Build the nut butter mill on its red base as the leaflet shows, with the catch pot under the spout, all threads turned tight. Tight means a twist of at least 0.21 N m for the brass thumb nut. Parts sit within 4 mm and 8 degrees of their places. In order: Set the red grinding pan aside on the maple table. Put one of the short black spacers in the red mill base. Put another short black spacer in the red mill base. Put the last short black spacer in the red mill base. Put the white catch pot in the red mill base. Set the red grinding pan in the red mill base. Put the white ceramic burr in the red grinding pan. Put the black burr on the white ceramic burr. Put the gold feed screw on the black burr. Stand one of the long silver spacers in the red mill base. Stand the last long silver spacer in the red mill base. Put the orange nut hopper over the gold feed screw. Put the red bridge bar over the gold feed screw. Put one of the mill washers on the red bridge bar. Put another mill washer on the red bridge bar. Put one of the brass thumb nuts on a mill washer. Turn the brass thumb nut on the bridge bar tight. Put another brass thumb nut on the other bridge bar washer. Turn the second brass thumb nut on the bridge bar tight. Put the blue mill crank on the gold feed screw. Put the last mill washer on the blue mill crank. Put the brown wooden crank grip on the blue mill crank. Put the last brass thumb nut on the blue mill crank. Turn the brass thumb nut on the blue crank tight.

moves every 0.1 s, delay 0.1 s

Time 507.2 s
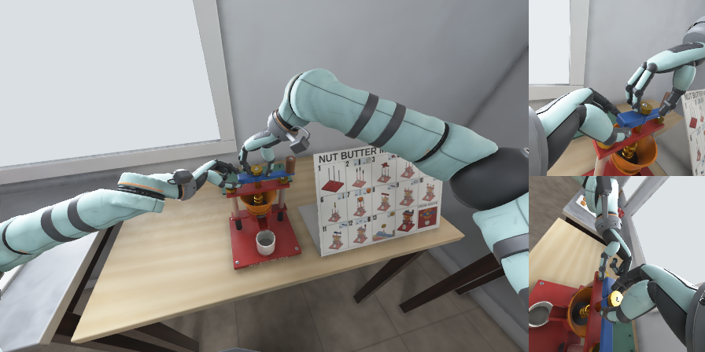C541 R494568339500600500405500530035t513516605i518565606m504563606e576543295 L479574335585552510505510401012t513477604i513443605m505462552e377570279 E508533

R487498511
R483498485
R488498466
R501498469e515495496
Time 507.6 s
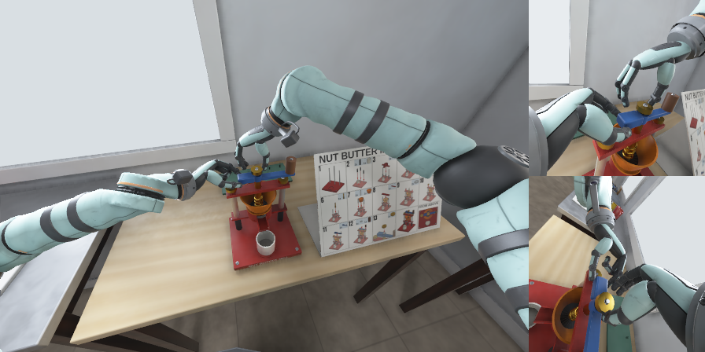C541 R489568337500600500405500530039t507511605i518562605m503562605e571542296 L479574334585552510505510401012t513477604i513443605m505462552e377570278 E508533

R513498485t506507499
R518498511t502503500
R515499530t500501500
R501500527
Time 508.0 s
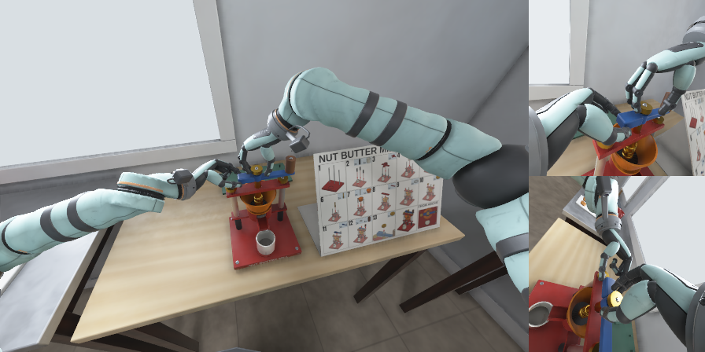C541 R493568337500600500405500530034t513517605i518563606m504564606e577541295 L479574335585552510505510401012t513477604i513442605m505462552e377570279 E508533

R487499510
R482498484
R487498468
R499498480t506503500
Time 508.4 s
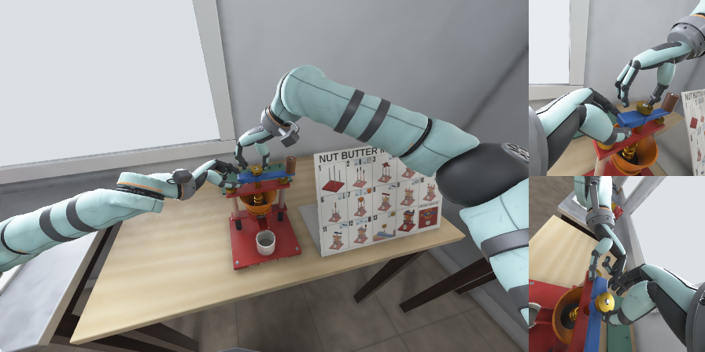C541 R489568337500600500405500530039t506511605i518562605m503562605e572541295 L479574334585552510505510401012t513477604i513443605m505462552e376570278 E508533

R509498502t508508500
R509499508t502503500
hold
R501499499
